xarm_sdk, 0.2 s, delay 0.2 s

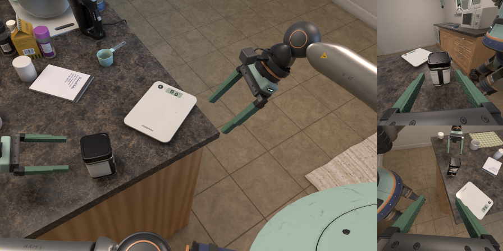R 398 151 280, -27 52 -81, 89 45 0, 80. L 301 530 112, 43 -83 -36, -89 -46 0, 80. Camera -48 175 822, 59 6 -81, 19 -98 7
right.set_servo_cartesian([398.1, 151.0, 279.9, -179.8, -36.0, 116.6])
right.set_gripper_position(850)
left.set_servo_cartesian([300.9, 529.7, 111.9, -179.6, -68.7, -63.1])
left.set_gripper_position(850)

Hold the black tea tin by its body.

right.set_servo_cartesian([398.2, 150.8, 279.6, -179.9, -36.0, 116.6])
left.set_servo_cartesian([303.4, 524.4, 106.2, -179.6, -68.6, -63.1])
